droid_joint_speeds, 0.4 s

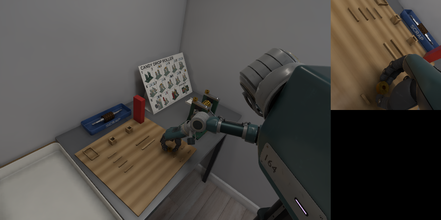R joints -46 4 41 114 42 -44 -17, 174 -421 29, 0 0 -100, 92 -40 0, 26, tips 15 26 124, 24 67 125, 6 66 125, -10 41 66, -21 39 59. Torso joints 846. Base. Camera 351 146 703, -18 -78 -60, -98 14 11

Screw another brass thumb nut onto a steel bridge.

[0.01, 0.00, -0.01, -0.01, 0.00, 0.01, 0.00, 0.94, 0.000, -0.002, 0.000, 0.000, -0.015, 0.000, -0.003, -0.002, 0.000, 0.000, 0.000, 0.000, 0.000, 0.000, 0.000, 0.000, 0.000, 0.000, 0.000]
